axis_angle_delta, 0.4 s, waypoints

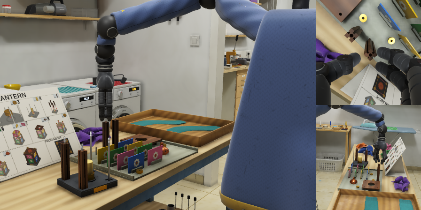R 844 -153 163, 0 -1 -100, -69 73 0, 28, tips 0 -26 176, 15 25 178, -15 25 178. Camera -242 975 506, 58 -79 -19, -80 -59 2

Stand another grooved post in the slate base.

position: 0.2 0.0 -3.3; rotation: 0.23 0.20 0.95 0.8; gripper: 2.8; thumb: 0.0 -0.1 0.0; index: 0.0 0.0 0.0; middle: 0.0 0.0 0.0
